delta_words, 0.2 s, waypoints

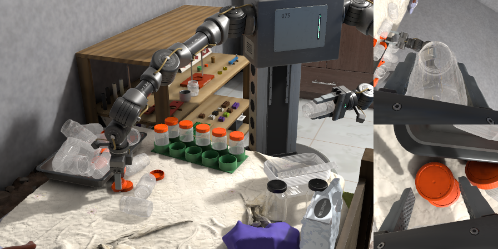R -279 882 1390, -9 99 9, 3 -9 100, 62. L 402 655 1424, -91 0 -42, 9 -98 -19, 54. Base. Camera 923, -2 44 90, 100 5 0

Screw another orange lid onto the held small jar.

R left 1 down 12 away 1 tipaway 0 L right 0 close 9 B500500500
